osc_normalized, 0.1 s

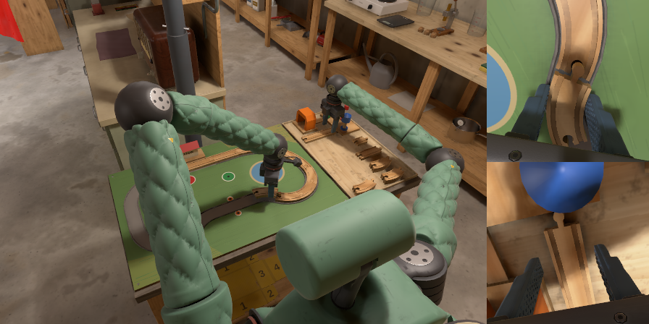R 836 -580 48, 0 0 -100, -100 -1 0, 56. L 599 -159 53, 0 0 -100, -82 57 0, 40. Base. Camera -121 265 965, 67 -29 -68, -41 -91 -2

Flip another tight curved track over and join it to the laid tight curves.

[0.000, 0.000, 0.000, 0.000, 0.000, 0.000, -0.01, 0.001, -0.003, -0.015, 0.000, 0.000, 0.000, 0.54, 0.000, 0.000, 0.000]
